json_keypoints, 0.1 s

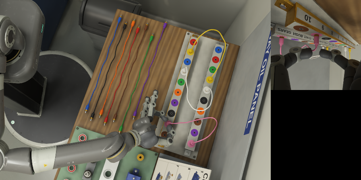R 656 -172 70, 69 45 -57, -55 83 -2, 15, tips 0 -20 158, 30 125 157, 0 18 160, -30 124 157. Base. Camera 543 -364 1408, -2 23 -97, 99 10 0
{"arm": {"points": [573.5, -225.3, 138.5, 666.1, -186.4, 70.6, 646.8, -157.1, 70.0], "thumb": [0.0, -20.2, 157.5], "index": [30.3, 124.9, 156.9], "middle": [0.0, 18.2, 159.9], "ring": [-30.3, 124.5, 156.9]}, "base": [0.0, 0.0, 0.000]}

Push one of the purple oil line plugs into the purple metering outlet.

{"arm": {"points": [571.9, -231.0, 172.3, 663.0, -199.9, 98.7, 643.8, -171.0, 95.3], "thumb": [0.0, -20.5, 158.0], "index": [30.3, 124.9, 157.1], "middle": [0.0, 18.8, 160.1], "ring": [-30.3, 124.6, 156.7]}}
